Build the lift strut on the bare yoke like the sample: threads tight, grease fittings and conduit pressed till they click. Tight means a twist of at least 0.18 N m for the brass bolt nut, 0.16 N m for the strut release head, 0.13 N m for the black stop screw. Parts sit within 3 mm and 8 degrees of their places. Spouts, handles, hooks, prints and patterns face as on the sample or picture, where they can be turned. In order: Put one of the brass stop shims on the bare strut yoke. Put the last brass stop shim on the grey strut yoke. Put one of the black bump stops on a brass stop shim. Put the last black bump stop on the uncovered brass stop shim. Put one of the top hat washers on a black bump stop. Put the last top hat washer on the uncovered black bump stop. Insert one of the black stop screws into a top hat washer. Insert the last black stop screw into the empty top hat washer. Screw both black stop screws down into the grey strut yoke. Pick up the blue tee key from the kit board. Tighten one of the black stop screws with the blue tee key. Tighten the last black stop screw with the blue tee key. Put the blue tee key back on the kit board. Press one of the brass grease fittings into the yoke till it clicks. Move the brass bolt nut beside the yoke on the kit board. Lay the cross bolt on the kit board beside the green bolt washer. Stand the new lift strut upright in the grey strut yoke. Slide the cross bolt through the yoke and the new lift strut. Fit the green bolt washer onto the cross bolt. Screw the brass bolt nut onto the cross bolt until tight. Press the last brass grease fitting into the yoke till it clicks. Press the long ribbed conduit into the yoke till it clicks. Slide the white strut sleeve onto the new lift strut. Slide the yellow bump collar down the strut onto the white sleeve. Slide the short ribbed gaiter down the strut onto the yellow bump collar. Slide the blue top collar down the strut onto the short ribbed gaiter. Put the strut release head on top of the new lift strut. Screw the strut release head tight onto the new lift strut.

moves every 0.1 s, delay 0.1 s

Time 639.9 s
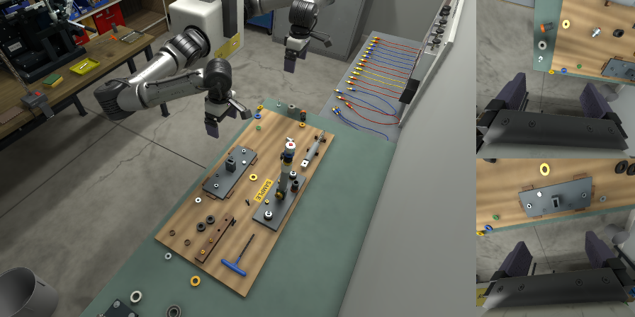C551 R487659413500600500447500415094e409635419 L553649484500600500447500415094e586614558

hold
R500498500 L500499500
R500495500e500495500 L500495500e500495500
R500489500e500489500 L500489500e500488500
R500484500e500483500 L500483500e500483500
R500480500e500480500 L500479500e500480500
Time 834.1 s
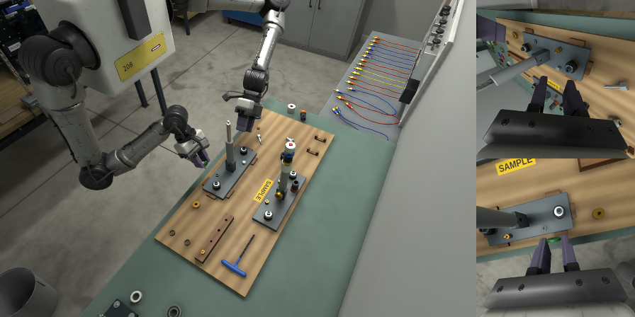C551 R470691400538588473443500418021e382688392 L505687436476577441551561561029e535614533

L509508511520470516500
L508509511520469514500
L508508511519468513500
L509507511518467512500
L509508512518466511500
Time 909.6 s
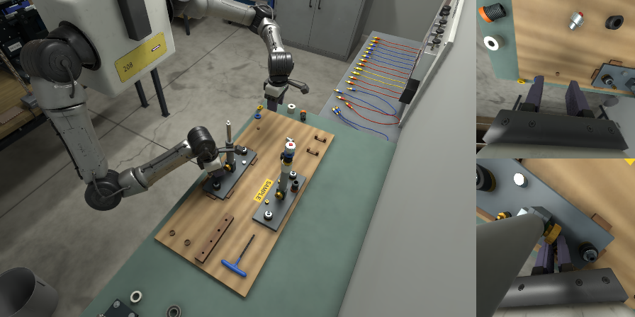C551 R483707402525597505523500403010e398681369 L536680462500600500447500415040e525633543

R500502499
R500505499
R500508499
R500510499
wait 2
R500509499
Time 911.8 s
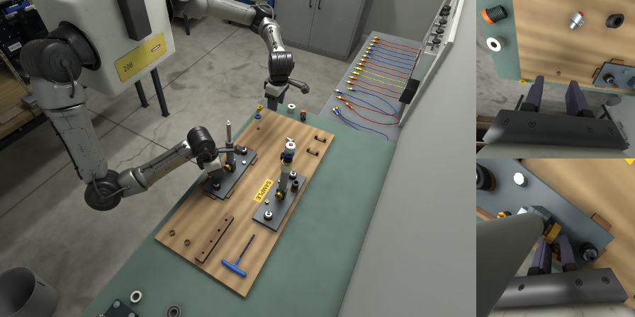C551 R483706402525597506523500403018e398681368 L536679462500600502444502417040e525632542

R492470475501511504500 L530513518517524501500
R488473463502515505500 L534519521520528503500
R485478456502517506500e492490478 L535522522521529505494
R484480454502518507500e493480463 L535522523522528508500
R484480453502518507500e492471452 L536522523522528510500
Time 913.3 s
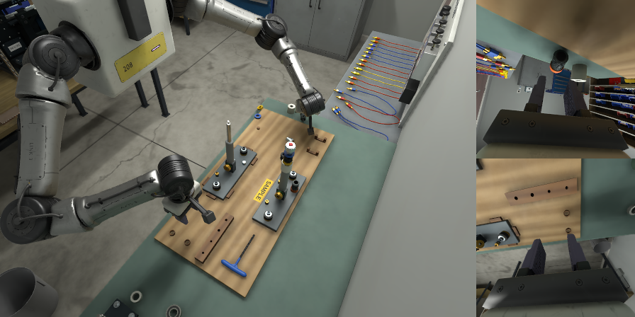C551 R464679346500600501447501415040e385645325 L572703485508570570401499512034e532633516

R500500500 L499501499
hold
hold
hold
hold
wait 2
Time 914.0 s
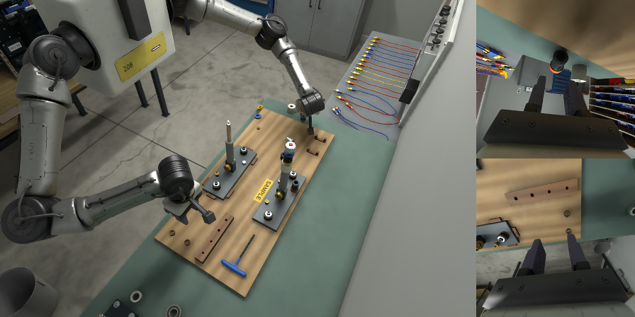C551 R464680346500600500448501415040e385645325 L572703485509571570401500512034e532633516

hold
R501500500
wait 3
L500502499503500500500
L500505499506500499500
L499509498509501498500
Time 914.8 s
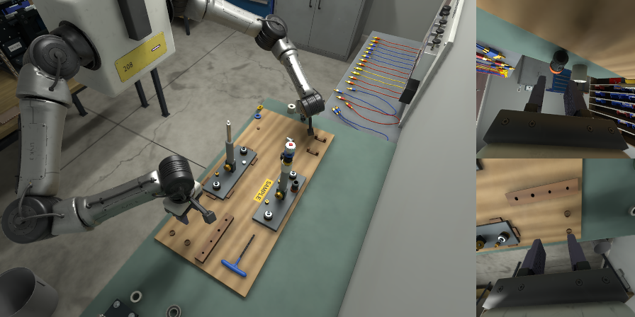C551 R464680346500600501448501415040e386645325 L572703485509568572401499512034e532634515

L499512498511501498500
L500515499509500499500
L500515499505500500500
L500512500
L500508500
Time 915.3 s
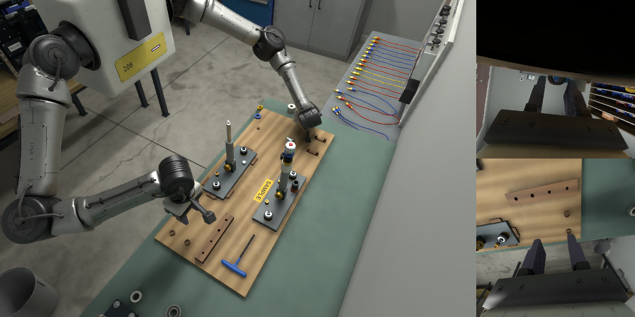C551 R464680346500600500448500415040e386645325 L572710484510557581401499513034e530639505

L500505501
L500503500
hold
hold
L500500500500500500477
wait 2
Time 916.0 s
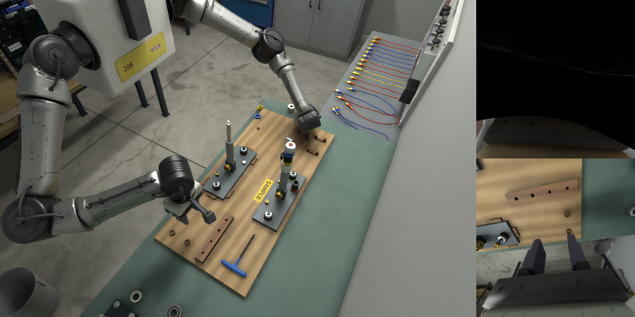C551 R464680346500600500448501415040e386645325 L572712484511557581401500513034e529641504

hold
hold
hold
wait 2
L500496500
L499492499498500500500
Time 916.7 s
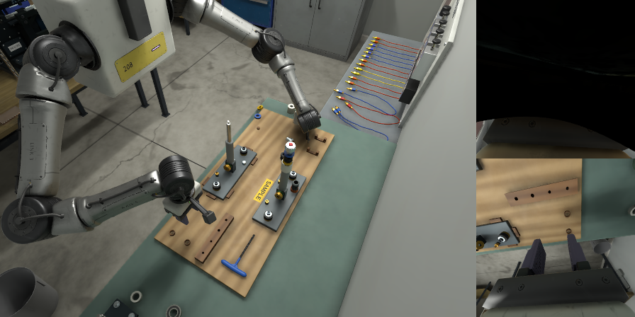C551 R464680346500600500448501415040e386645325 L572712484511557581401500513022e529641504

L493485493493500498500
L486479486487499497500e507484525
L474482474480499496500
L464489463474498495500
L457494458472497495500
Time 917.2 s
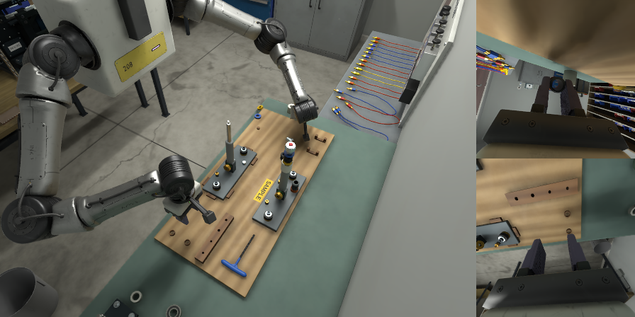C551 R464680346500600501448501415040e385645325 L566704478513571569401506512022e532635513

L456494457471497496500
L457494456470497497500
L457494455469496497500e494508512
L456494455470495498500
L456493455470496500500
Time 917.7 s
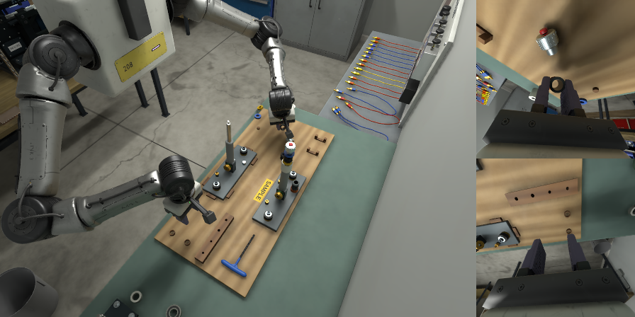C551 R464680346500600501448501415040e386645325 L542701454518596523402518500022e529639523

L456493455469496501500
L456492455469496501500
L455492454469496502500
L456492455470496504500
L461497461474497504500
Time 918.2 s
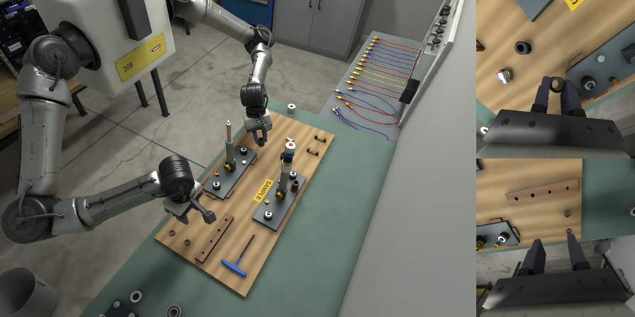C551 R464680346500600501448501415040e386645325 L519696430517594470402512482022e522649525

L468503468478498503500
L480508480485499502500e485516500
L492510492492500501500
L499507499497500501500
hold
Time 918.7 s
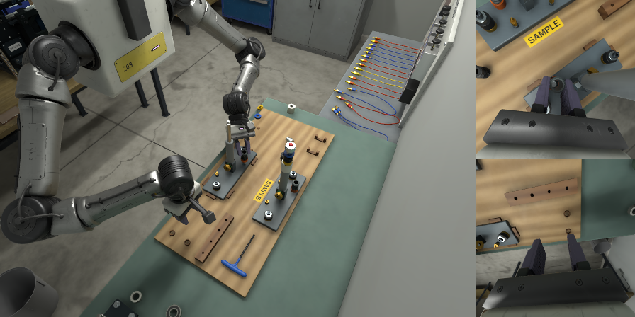C551 R464680346500600500448500415040e386645325 L505698416514579441403500477022e513659524

L500501500500500500500
hold
hold
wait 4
L500501500
L499503501
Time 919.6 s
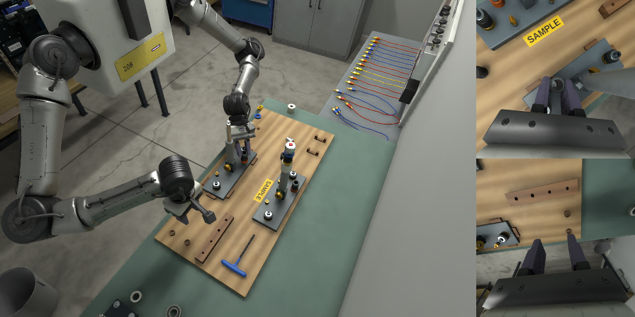C551 R464680346500600500448501415040e386645325 L505698416514579440403500477022e513660524

L499505501
L499506501
L500505501499500500500
L500505500
L500506500
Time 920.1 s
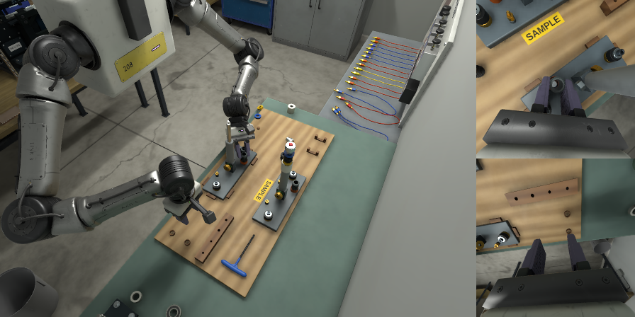C551 R464680346500600500448501415040e386645325 L505701416514579440403500477022e512660525

L500506500
L500499499
hold
hold
hold
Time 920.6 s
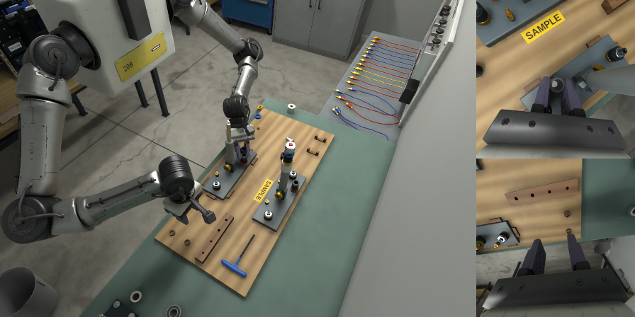C551 R464680346500600500448501415040e386645325 L505702416514579440403500477022e511661525

L500500500
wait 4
L500503500
L500505500
L500506500
L499504500
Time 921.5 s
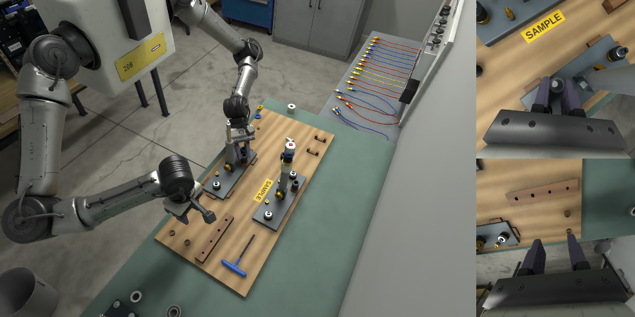C551 R464680346500600500448501415040e386645325 L505703416514578440403500477022e511661525

hold
hold
L500503500
L500505500
L500508500501500500500
L500510500
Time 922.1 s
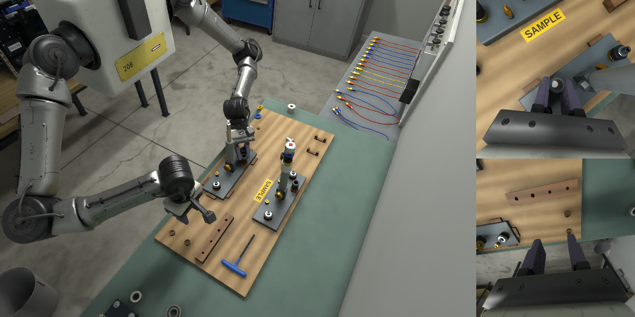C551 R464680346500600500448501415040e386645325 L505704416514578439403500477022e510661525

hold
hold
L500512500
L500514500
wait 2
L499507500
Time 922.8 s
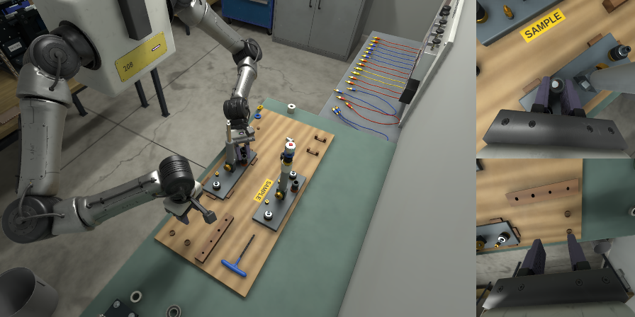C551 R464680346500600501448501415040e386645325 L505704417514577438403500477022e510662526

L499502500
L499500500
hold
hold
L499500500501500500510
L499500500501500500508
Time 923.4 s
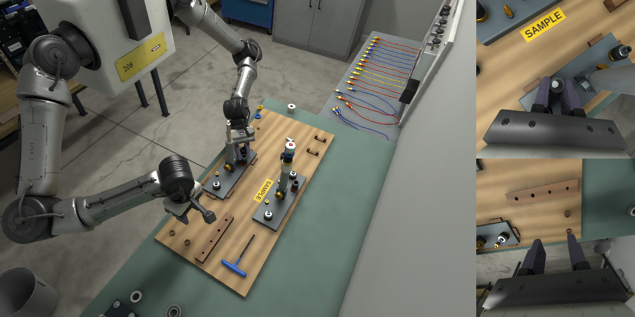C551 R464680346500600500448501415040e386645325 L505704416514578439403500477022e510662525

hold
hold
hold
hold
L501499500
L500496500
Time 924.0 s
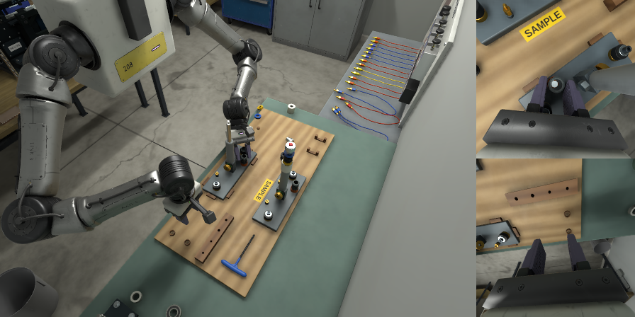C551 R464680346500600500448501415040e386645325 L504704416514578440403500477030e510662525

L500489500501500501500
L500482500
L505478506504499504513
L512478518508498508500
L523484532513497512500
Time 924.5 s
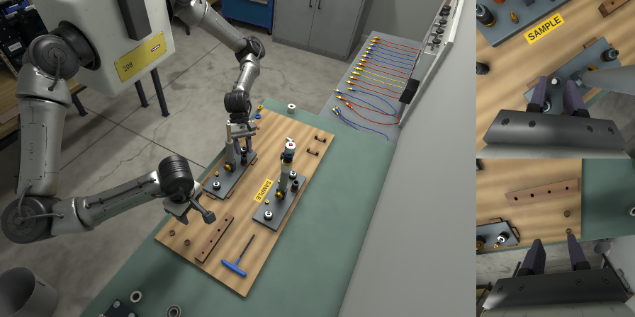C551 R464680346500600500448500415040e386645325 L506696418511582444403496476030e513659525

L529495544518496515500
L533502550520495516500
L534504551521494516500
L534504551522494516500
L534504552523493515500e510477511
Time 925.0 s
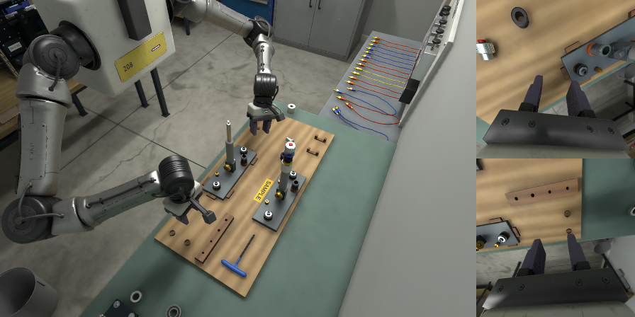C551 R464680346500600501448501415040e386645325 L522694443490596474409480463043e522644535

L534503552523493513500
L534503552524494512500
L534503551525494512500
L534502551525494511500
L534502551525495509500
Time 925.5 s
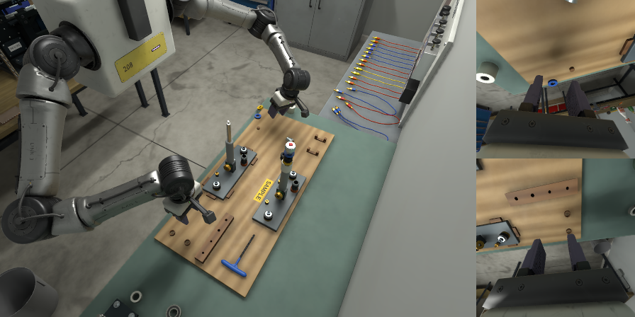C551 R464680346500600500448501415040e386645325 L540695471467593514420480443043e526635539

L534503552526495508500
L531505547525496507500e511490483
L527509540522497505500e513487479
L520511528517498503500e509493479
L510512515511499502500
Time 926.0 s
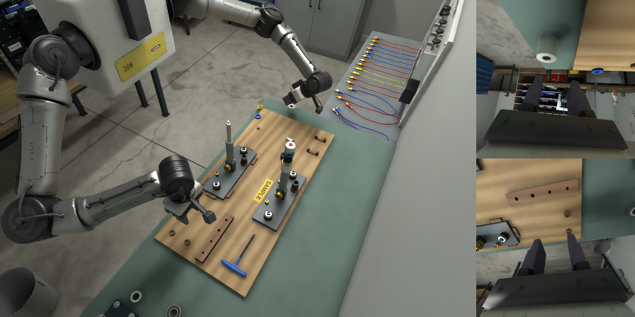C551 R464680346500600500448501415040e386645325 L556698495452574547427496432043e530630532

L503510505
L500505501502501500500
hold
hold
hold
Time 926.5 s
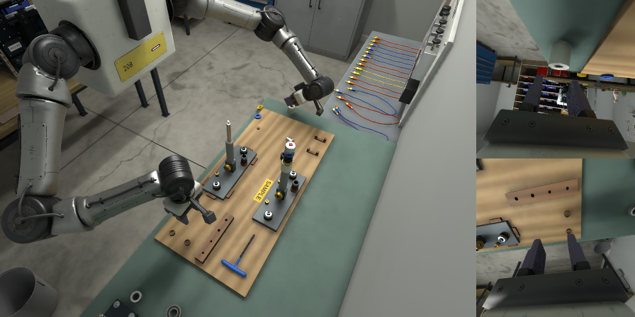C551 R464680346500600500448501415040e386645325 L558701498451570552427500432043e531631527

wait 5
L500504500
L501509501
L500514501
L500516500
L500513499500500499500
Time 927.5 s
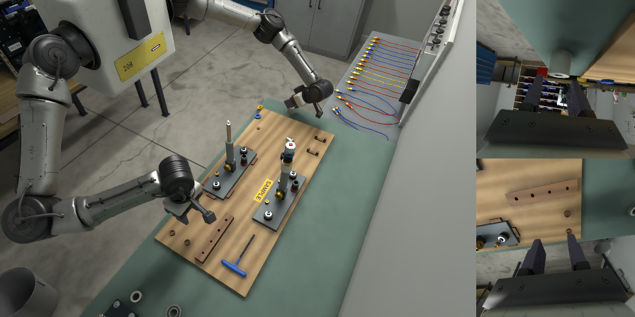C551 R464680346500600500448501415040e386645325 L558705498451570552427500432043e531632526

L500507499
L500503501
L500502501
hold
L500501499
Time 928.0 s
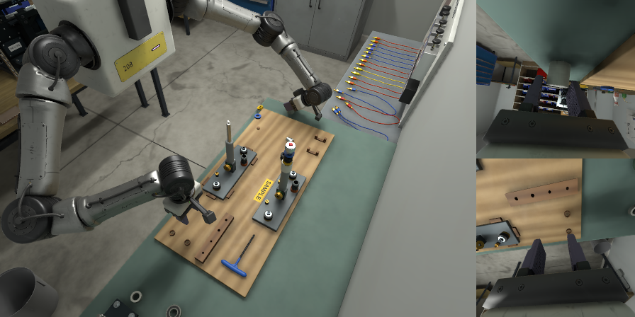C551 R464680346500600500448501415040e386645325 L558708498452570552427501431043e530634524

L500500499500500500477
L500500500
hold
hold
hold
